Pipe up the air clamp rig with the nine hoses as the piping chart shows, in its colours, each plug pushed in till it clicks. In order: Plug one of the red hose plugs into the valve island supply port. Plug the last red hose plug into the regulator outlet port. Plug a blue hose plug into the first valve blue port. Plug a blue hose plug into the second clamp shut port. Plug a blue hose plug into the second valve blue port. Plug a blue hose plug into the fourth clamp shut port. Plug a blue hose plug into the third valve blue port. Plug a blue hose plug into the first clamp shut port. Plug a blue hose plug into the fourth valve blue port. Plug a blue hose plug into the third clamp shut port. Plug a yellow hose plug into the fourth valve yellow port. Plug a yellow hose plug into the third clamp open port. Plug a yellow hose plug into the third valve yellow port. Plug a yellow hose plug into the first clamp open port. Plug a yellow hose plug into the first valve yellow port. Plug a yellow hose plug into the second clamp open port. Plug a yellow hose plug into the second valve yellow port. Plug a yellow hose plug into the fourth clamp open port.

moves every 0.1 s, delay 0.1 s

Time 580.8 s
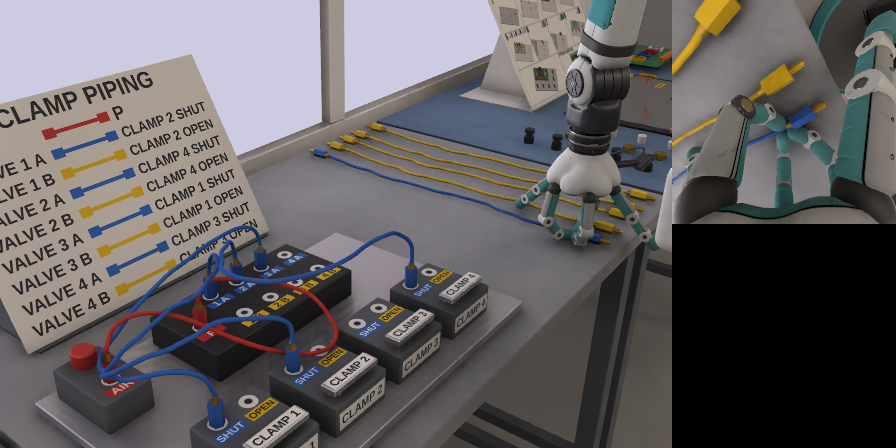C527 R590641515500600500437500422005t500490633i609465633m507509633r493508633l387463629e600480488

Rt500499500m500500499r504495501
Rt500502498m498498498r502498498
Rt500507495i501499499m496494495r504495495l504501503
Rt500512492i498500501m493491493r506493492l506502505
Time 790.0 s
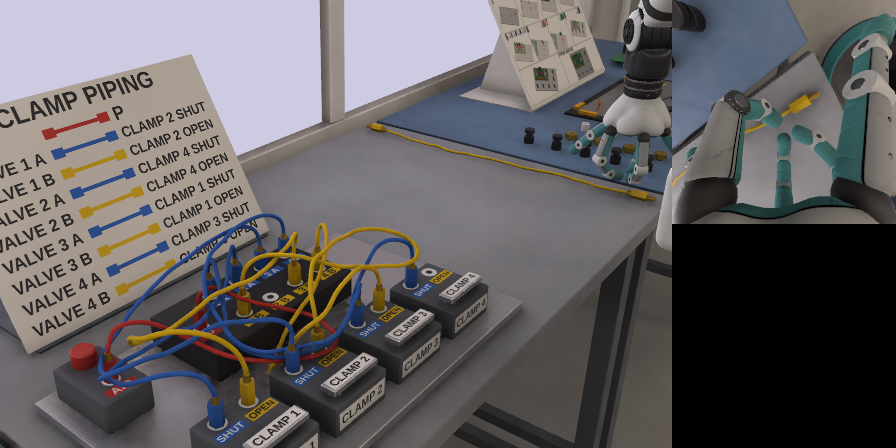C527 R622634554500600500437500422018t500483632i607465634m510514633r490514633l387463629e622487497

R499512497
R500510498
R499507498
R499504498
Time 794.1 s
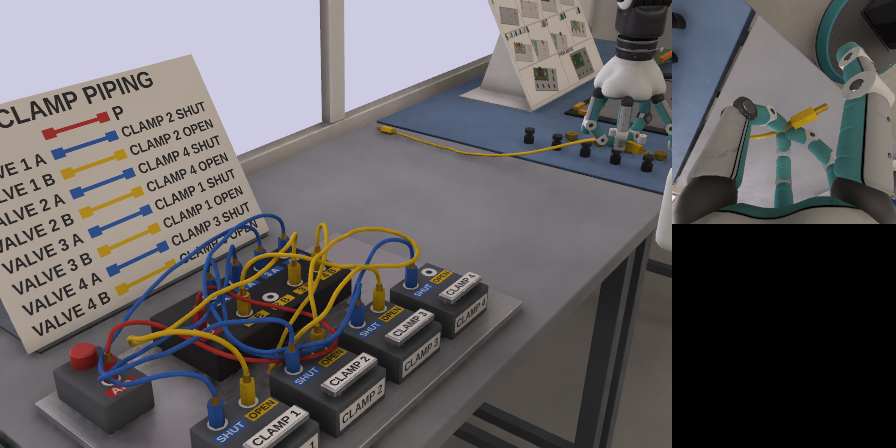C527 R609610540500600501414501449003t500491633i589471645m505508632r494507633l410471645e615465476

R470473465501518501500t500510492m495492493r506493493
R471473465501518501500t500511491m494491492r507492492
R471473465501518501500
R470473465501517501500
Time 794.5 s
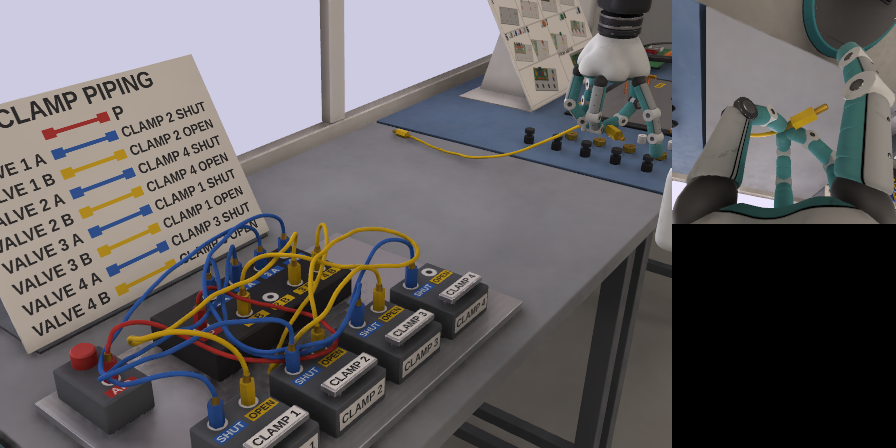C527 R596599524500600504403501475002t500492633i589471645m505508632r494507633l410471645e612455458

R470474466501517501500
R470474466501518500500
R470475465502518500500
R469478465503518500500
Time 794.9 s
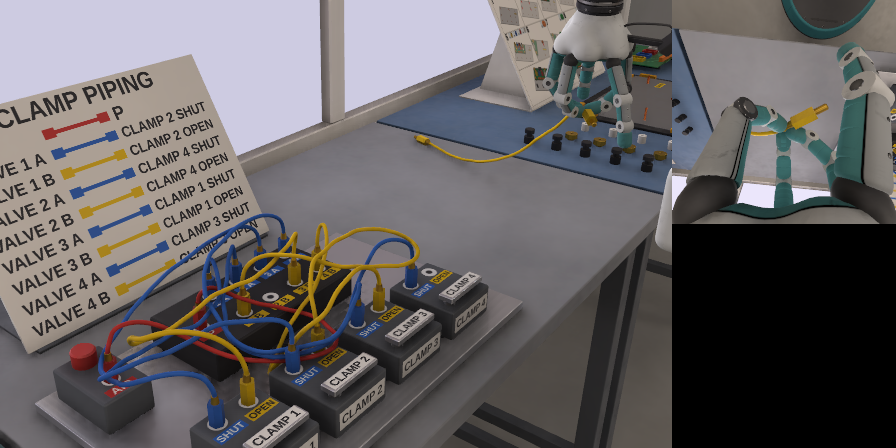C527 R583587509501600507400501503002t500492633i589471645m505508632r494507633l410470645e613450440

R470487465504518500500
R471496466505518499500
R474505469507516498500
R477513473508514498500
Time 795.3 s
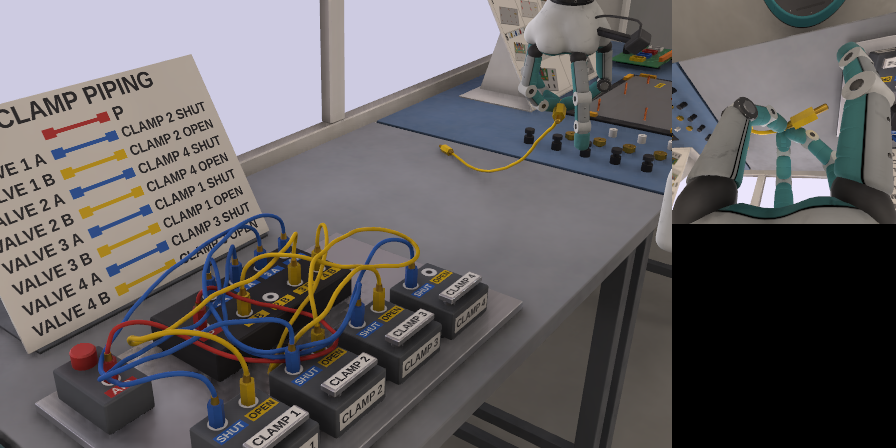C527 R570583493506599514405501530002t500492633i589471645m505508632r494507633l410470645e614448432

R478518475508514498500
R479522476508514497500
R480525476508513496500
R481529476508513495500
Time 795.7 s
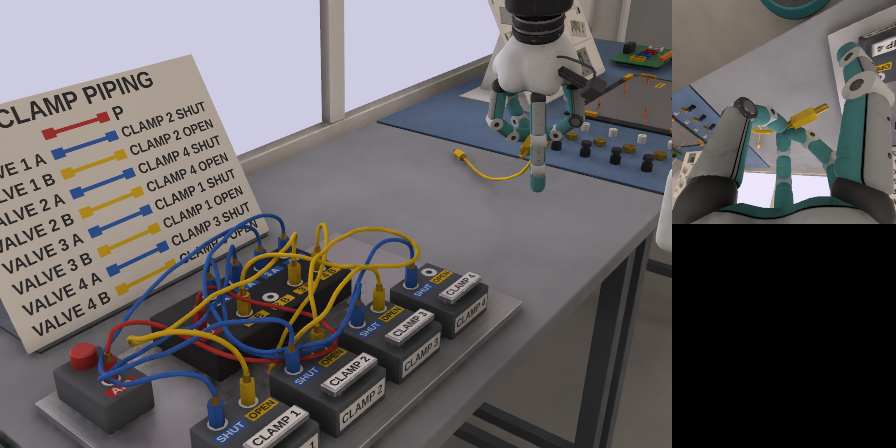C527 R560591482515596525413501549002t500492633i589471645m505508632r494507633l410470645e601451435

R482535478507512496500
R486539483505509497500
R493540489
R497536494501501500500
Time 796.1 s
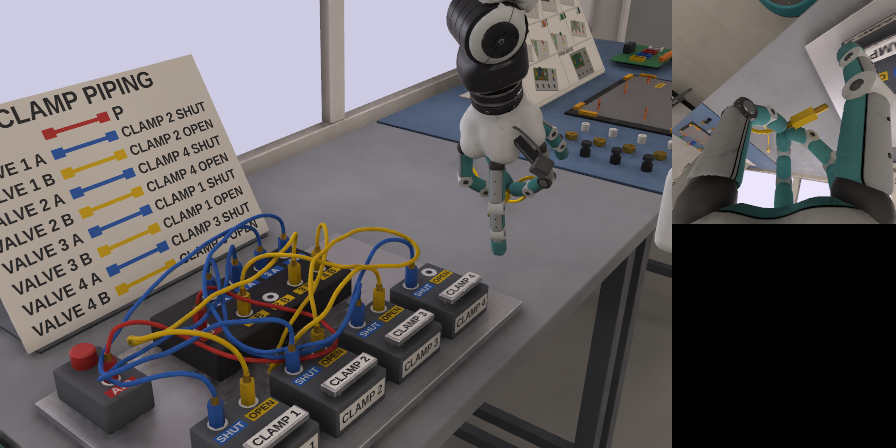C527 R553608474526591532422501562002t500492633i589471645m505508632r494507633l410470645e578461439

R500527498
R500518499
R501510499t500510492m495492493r506493493l501501500
R501505499t500507495i499500501m496495496r504495496
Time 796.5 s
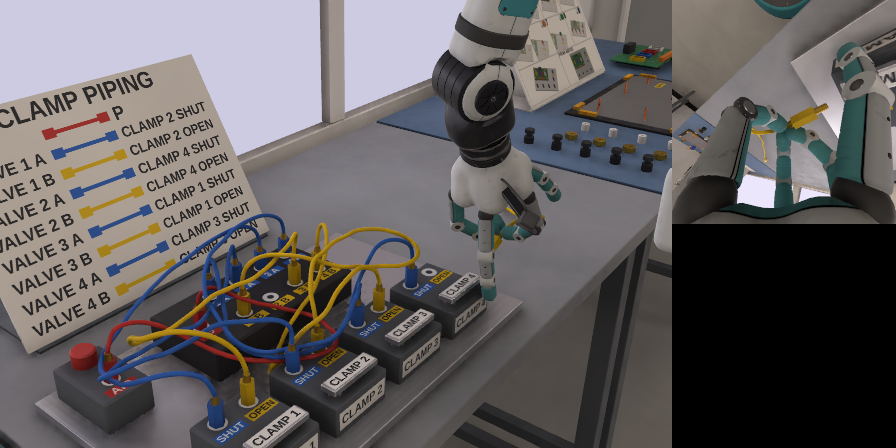C527 R552619473526591532422501562002t500492633i589471645m505508632r494507633l410471645e570467441

Rt500505496m497496497r503496497
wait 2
Ri501500500
hold
R502500501
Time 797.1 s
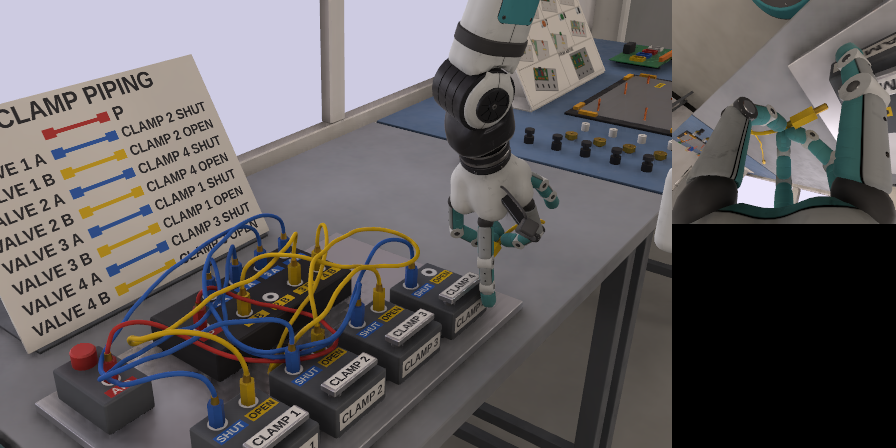C527 R552620472526591532422500562002t500491633i589471646m505508633r494507633l411471645e570467441

R502500502i500500499
Ri501500499
R502499500i500500499
hold
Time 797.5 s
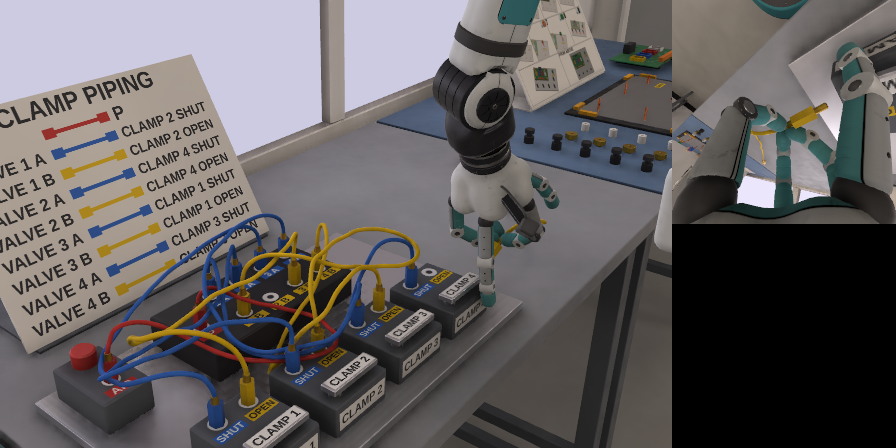C527 R553620473526591532422500562003t500491633i589471645m506508633r494507633l411471645e570467441

R501499499
R499502495
R497505490500501501500
R497505491
